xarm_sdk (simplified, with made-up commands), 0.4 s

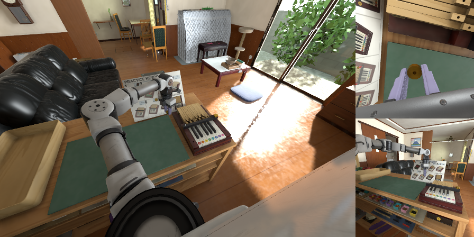R 809 -181 125, 0 0 -100, -91 -42 0, 27. Base. Camera 245 -29 660, 65 -25 -72, -37 -93 0
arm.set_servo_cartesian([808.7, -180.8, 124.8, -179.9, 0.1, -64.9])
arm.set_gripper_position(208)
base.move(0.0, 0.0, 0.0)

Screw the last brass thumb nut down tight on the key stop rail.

arm.set_servo_cartesian([784.4, -195.1, 128.8, -179.8, 0.1, -33.7])
arm.set_gripper_position(2)
base.move(-0.1, 0.0, 0.0)
